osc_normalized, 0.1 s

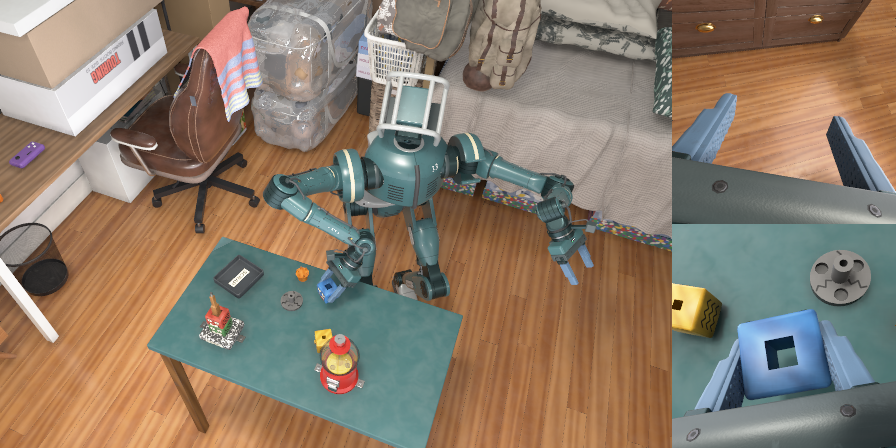R 390 -356 88, 21 -62 -75, -94 -34 1, 56. L 600 347 278, 60 38 -70, 54 -84 1, 78. Base. Camera 1359 -539 1553, -64 14 -76, 21 98 0

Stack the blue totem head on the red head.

[0.025, -0.091, 0.112, 0.004, -0.001, 0.067, 0.19, 0.000, 0.000, 0.000, 0.000, 0.000, 0.000, -0.41, 0.000, 0.000, 0.000]
